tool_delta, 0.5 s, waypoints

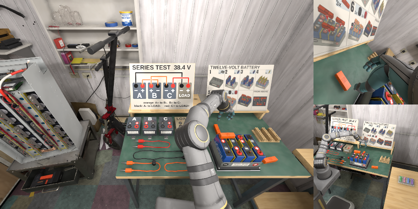R 401 558 525, 0 100 0, 98 0 18, 48, tips 13 9 105, 18 69 106, 3 70 106. Base. Camera 689, 0 65 76, 100 0 0

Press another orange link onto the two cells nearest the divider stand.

R510504573500500526501t500500500i500500500m500500500
